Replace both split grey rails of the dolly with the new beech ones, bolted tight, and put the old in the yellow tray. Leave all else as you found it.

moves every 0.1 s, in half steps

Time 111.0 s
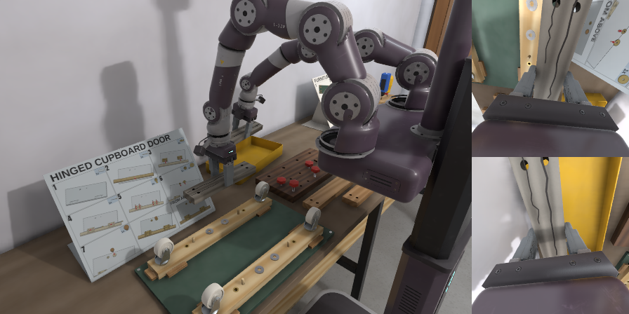C528 R503631547484598513576521439054e565538510 L487628452501600500432501573054e512508437

hold
hold
hold
hold
R503520497499500498500
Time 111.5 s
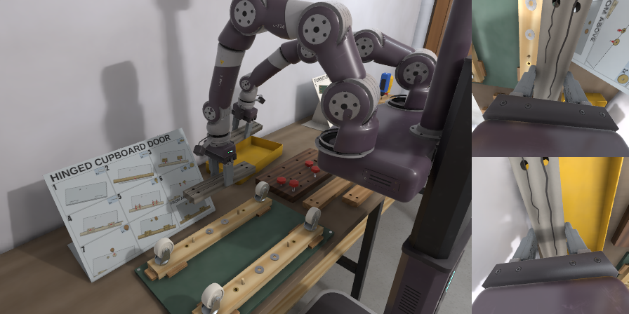C528 R503632547484598513576521439054e565539510 L487628453500600500432501573054e512508437

R502546499497500497500
R500566500497500497500
R500574500499500498500
R502572499
R502560499
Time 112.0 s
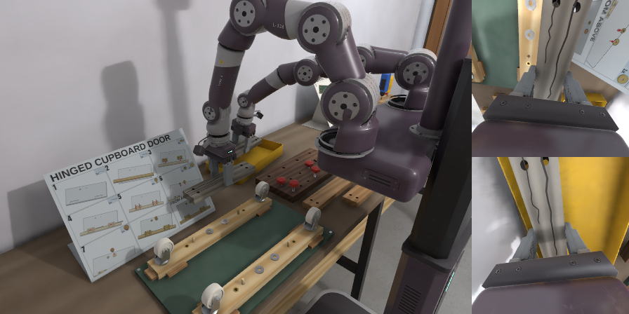C528 R503651547487599511577517438054e563558511 L487628453500600500432501573054e512508437

R504542499
R504528499
R504512499
R504504499500500500510
R503498497500500500508
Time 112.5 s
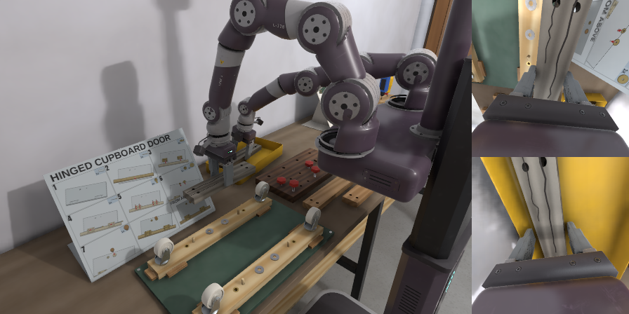C528 R503656547487598511577517438064e564567510 L487628453501600500432501573054e512508437

hold
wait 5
R506496500
hold
hold
hold
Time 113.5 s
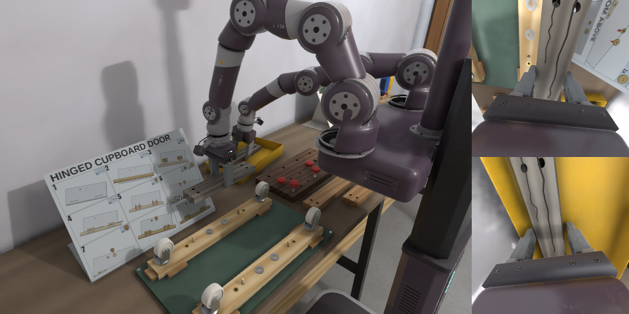C528 R503656547487598511577518438062e564566510 L487628453501600500432501573054e512508437

R506478498 L517494520
R509458495 L535490544500498500500
R509440495 L551486570501496502500
R512432495 L564484588
R522414495 L564488601501496502500
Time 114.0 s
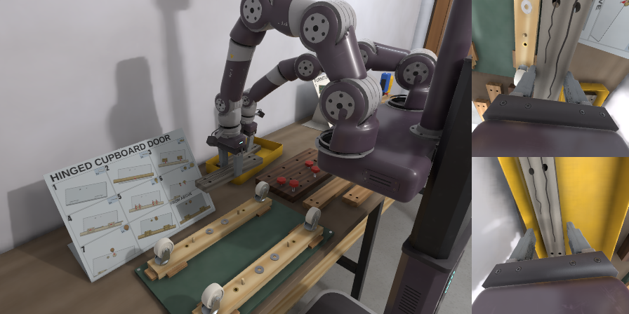C528 R504645547486598511577518439062e563551511 L496626467499600500430500571054e520507445

R539406493497500497500 L558492606503494500500
R573432493495500494500 L549496611503496500500
R604470496494500492500 L543502613504496502500
R620492496492500491500 L536506617504494502500
R625496496492500491500 L531510618504494502500
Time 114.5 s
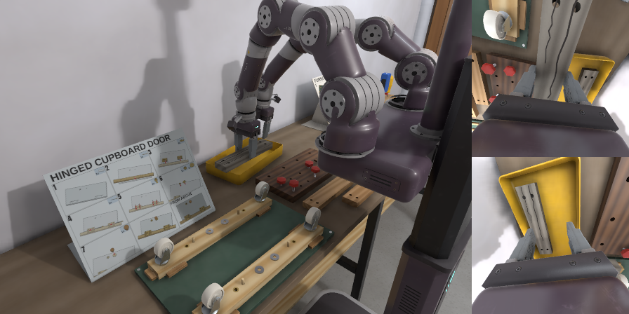C528 R525632546490599508577513438062e572526512 L508626497498600500426498568054e530513461

R625498496492500491500 L530510619505494503500
R624500495494500490500 L528510617505494503500
R621500495493500488500 L527510616505494503500
R612500497492500491500 L525508607507494502500
R588498496494500492500 L521506584
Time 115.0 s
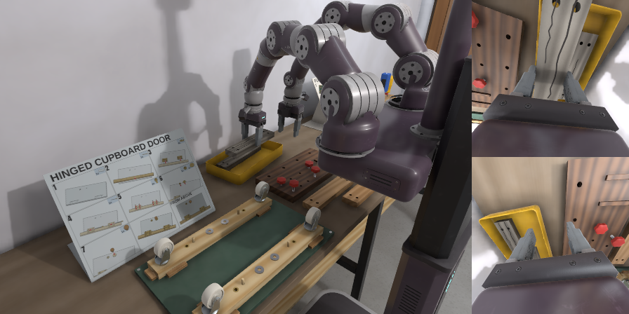C528 R557632546497600502578504437062e586516517 L515630528495600503423495563054e536529476

R561498495496500493500 L515504558504498502500
R533498496 L506502529
L501498507
hold
hold
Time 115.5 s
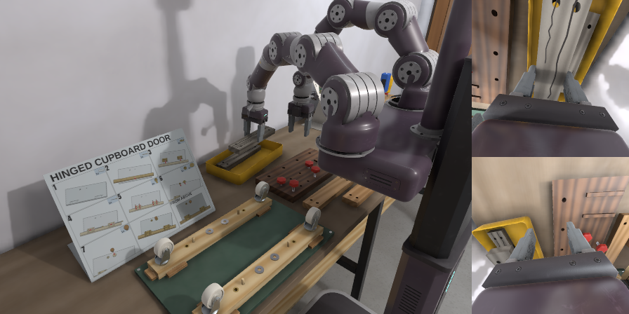C528 R565632546500600500578500438062e589514518 L517631536494600504422493562054e538535479

hold
hold
hold
R499498496
hold
hold
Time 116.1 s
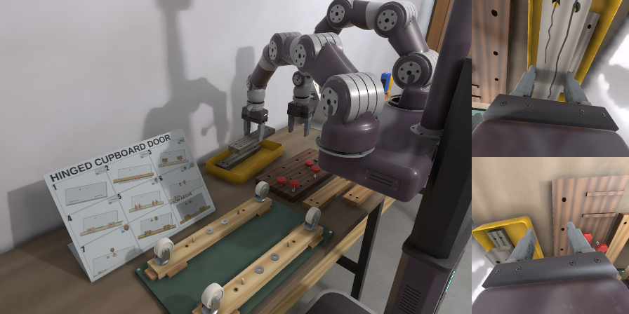C528 R565632545500600500578500437062e589514518 L517631536494600504422493562054e538535479

hold
L491496484495498494500
L485496473493496488500
R499498498 L489498478495498491500
hold
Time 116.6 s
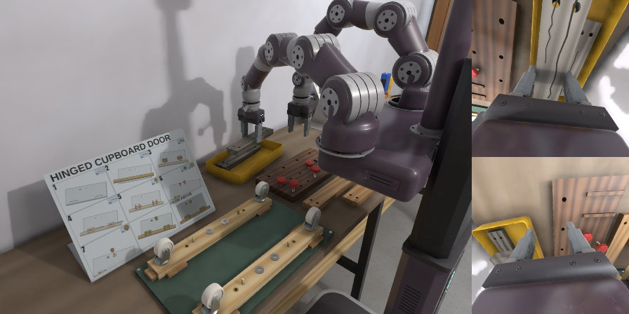C528 R564632545500600500578500437062e589514518 L515631533500600501421500561054e535535478

hold
hold
L503522500
L504550502498500501500
L505572503
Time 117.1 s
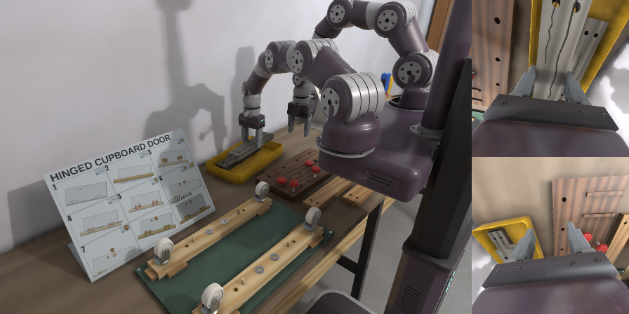C528 R565632545500600500578500437062e589514518 L516638533500600499421500561054e535540479

L505582506
L504580502
L503568497
L502548496
L500530497
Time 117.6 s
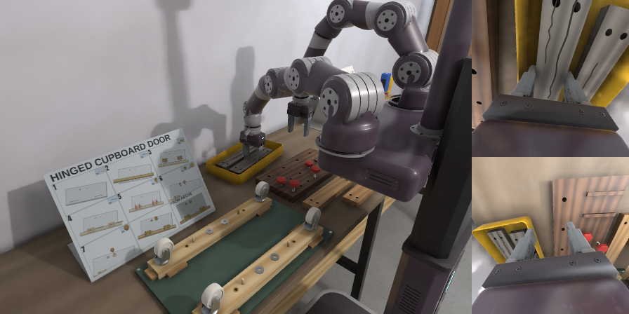C528 R565632546500600500578500437062e589514518 L516657534500600499421500561054e535559480

L500514497
L500504497500500500510
L500500497500500500508
hold
hold
hold
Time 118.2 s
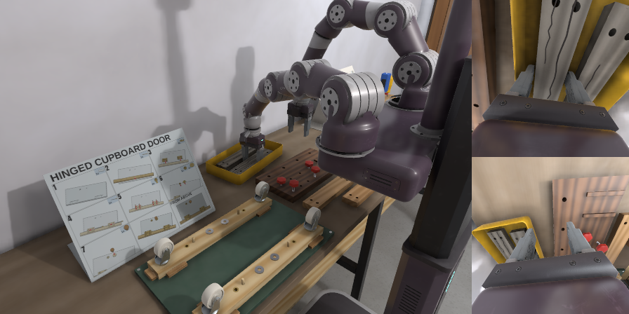C528 R565632546500600500578500437062e589514518 L516658534500600500421500561062e535562480

hold
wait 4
R505500469500510500505 L500478497
R510500444500518500500 L500458497
R510498437500520500500 L500442494
R509498443500520500500 L502432493
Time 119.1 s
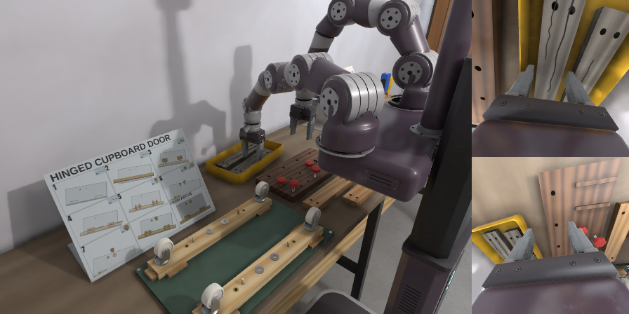C528 R566632537500600500571500430067e589512514 L516651534500600500421500561062e535553480

R506498466500512500500 L502412493
R502500487 L506400485500504500505
L520424452498512501500
L532458420497520500500
L532480420499520498500
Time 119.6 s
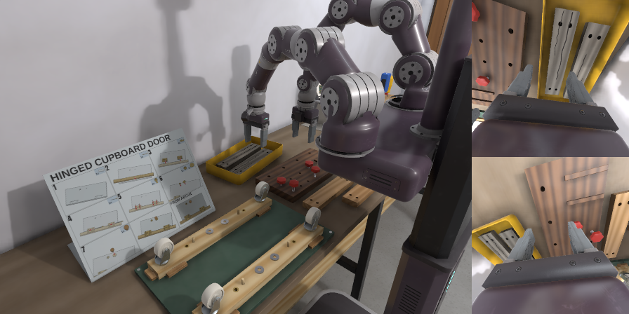C528 R567632533500600500567500426067e588511512 L520632525499600500426499568067e537528475

R500496497 L523492441499514498500
L513498468497508500500
hold
hold
hold
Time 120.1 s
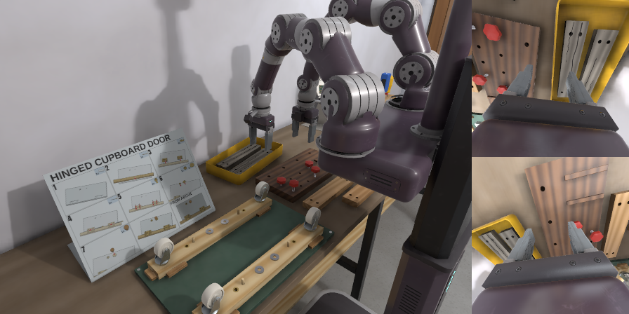C528 R567632533500600500567500426067e588511512 L523631517499600500431500573067e538523473

hold
B494499500
B483497500
B471495500
B461493500
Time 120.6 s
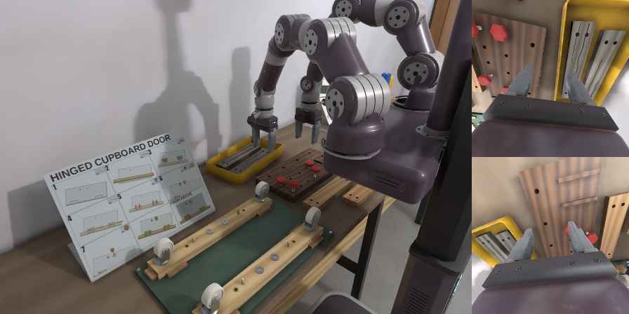C528 R571632529500600500567500426067e594510508 L528631514500600499431500573067e544522468

B451492500
B444491500
B438490499
B436489499
B436489500
